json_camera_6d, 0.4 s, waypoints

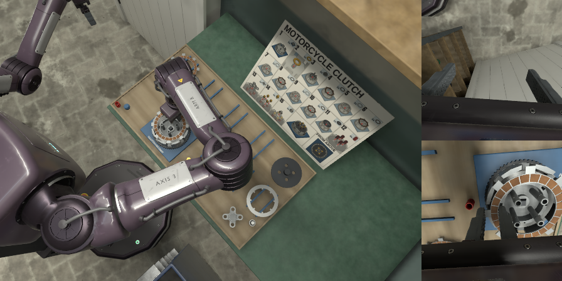R -98 -88 1026, -1 25 97, -73 66 -18, 20. L -437 -468 1082, -1 25 97, -39 -89 23, 110. Base. Camera 1056, 1 -26 -97
{"right": {"position": [-0.098, -0.088, 1.026], "rotation": [0.688, 0.704, -0.176, -0.726, 0.663, -0.182], "gripper": 0.020}, "left": {"position": [-0.437, -0.468, 1.082], "rotation": [-0.921, 0.372, -0.112, -0.388, -0.893, 0.229], "gripper": 0.110}, "base": [0.000, 0.000, 0.000]}

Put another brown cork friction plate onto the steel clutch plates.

{"right": {"position": [-0.099, -0.083, 1.040], "rotation": [0.688, 0.704, -0.175, -0.726, 0.664, -0.181], "gripper": 0.000}, "left": {"position": [-0.437, -0.468, 1.082], "rotation": [-0.921, 0.372, -0.113, -0.388, -0.893, 0.228], "gripper": 0.110}, "base": [0.000, 0.000, 0.000]}
